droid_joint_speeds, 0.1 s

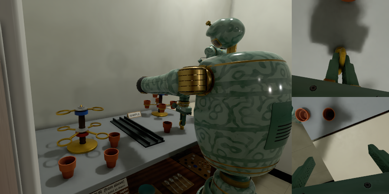R joints 129 59 -93 107 -119 132 -88, 453 -298 317, 1 0 -100, 100 0 1, 110. L joints 92 11 -101 107 107 -96 29, 383 -16 39, 0 -2 -100, 99 -15 0, 9. Torso joints 256. Base. Camera -361 701 408, 85 -49 -20, -49 -87 4

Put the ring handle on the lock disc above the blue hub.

[0.00, 0.00, 0.00, 0.01, 0.00, 0.00, 0.00, 0.00, 0.16, 0.05, 0.03, 0.11, 0.17, -0.04, 0.14, 1.00, 0.000, 0.000, 0.000, 0.00]
